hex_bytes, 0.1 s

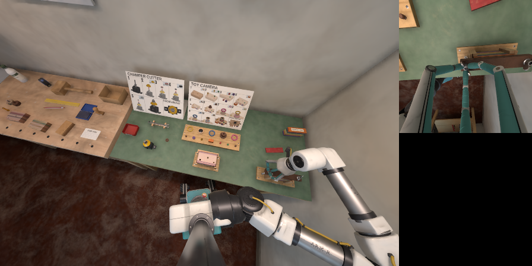R 403 793 115, 0 100 0, 69 0 -72, 10, tips 0 -11 199, 11 7 199, -9 6 199. Base. Head -8 66. Camera 1782, -1 91 41, 100 1 0

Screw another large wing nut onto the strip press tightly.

80380380B81380A88EFFF8007F380080D8008007F2800800800800800800800
